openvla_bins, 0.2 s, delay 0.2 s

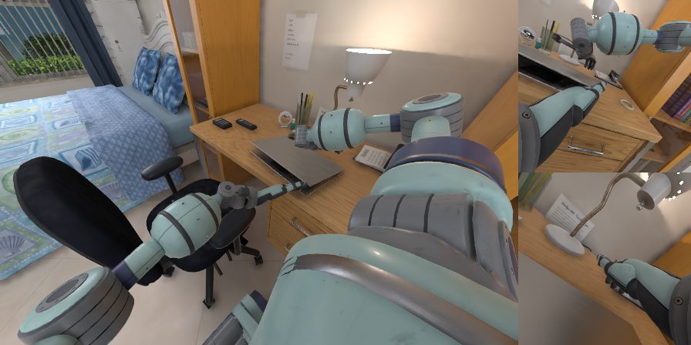R 304 -71 757, 39 64 66, 79 -60 11, 0, tips 65 95 80, 23 80 105, 5 84 111, -13 78 105. L 116 116 530, 77 63 -3, -53 62 -58, 29, tips 56 -104 74, 26 -141 100, 11 -154 101, -18 -145 97. Camera 1206, 1 -76 -65

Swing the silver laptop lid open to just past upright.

113 123 130 128 129 128 1 128 128 128 128 128 128 128 128 128 128 128 128 125 132 135 153 123 141 76 128 128 128 129 128 129 127 128 128 128 128 128
